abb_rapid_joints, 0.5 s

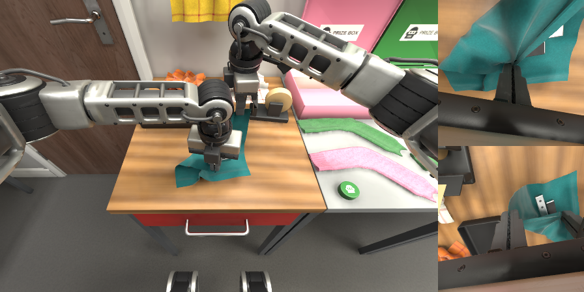R joints 75 15 -70 76 -109 101 144, 505 -55 906, 0 0 -100, -100 -5 0, 2. L joints 75 17 -93 99 -106 86 74, 385 10 821, 1 1 -100, -17 -99 -1, 2. Torso joints 382. Base. Head 0 52. Camera 115 0 1248, 62 0 -79, 0 -100 0
T_ROB_R: MoveAbsJ [74.5,15.1,-70.1,76.4,-108.7,101.3,143.7], vmax, fine, tool0;
T_ROB_R: g_MoveTo 1.7;
T_ROB_L: MoveAbsJ [74.9,17.0,-93.0,99.1,-106.0,85.7,73.5], vmax, fine, tool0;
T_ROB_L: g_MoveTo 1.9;
Set_torso [382.2];
Set_base [0.0,0.0,0.0];
Set_head [0.0,52.0];

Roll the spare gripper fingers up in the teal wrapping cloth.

T_ROB_R: MoveAbsJ [74.6,15.1,-70.0,76.3,-108.7,101.3,143.7], vmax, fine, tool0;
T_ROB_R: g_MoveTo 0.0;
T_ROB_L: MoveAbsJ [74.3,17.3,-92.8,98.7,-105.8,84.9,72.8], vmax, fine, tool0;
T_ROB_L: g_MoveTo 0.0;
